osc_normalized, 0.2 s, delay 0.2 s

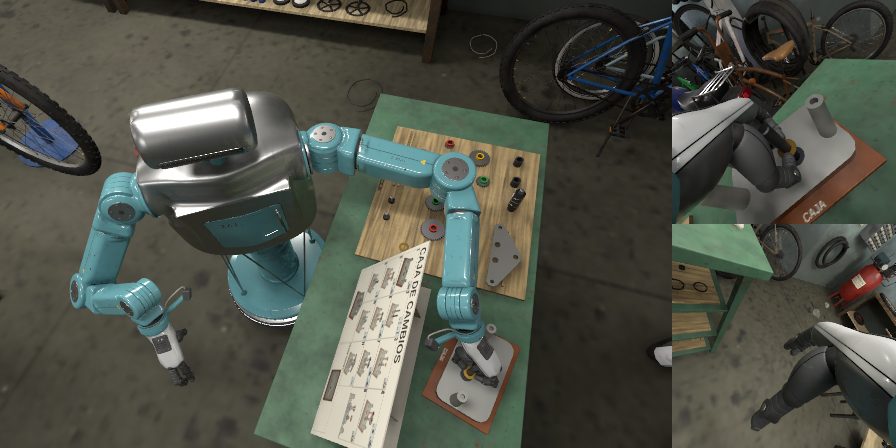R 425 -226 17, -10 0 -100, 100 0 -10, 96, tips 15 -12 123, 21 106 124, 4 106 125. L 659 420 55, 10 -15 -98, -80 -60 1, 11, tips 16 -28 107, 18 -64 109, 7 -44 65. Base. Camera 741 138 1026, -49 8 -87, 26 96 -6

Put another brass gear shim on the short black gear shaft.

[0.000, 0.000, 0.000, 0.000, 0.000, 0.000, -1.00, 0.000, 0.000, 0.000, 0.000, 0.000, 0.000, 0.000, 0.000, 0.000, 0.001, 0.005, -0.015, 0.000, 0.000, 0.000, 1.00, 0.000, 0.000, 0.000, 0.000, 0.000, 0.000, 0.000, 0.000, 0.000, 0.000, 0.000, 0.000]
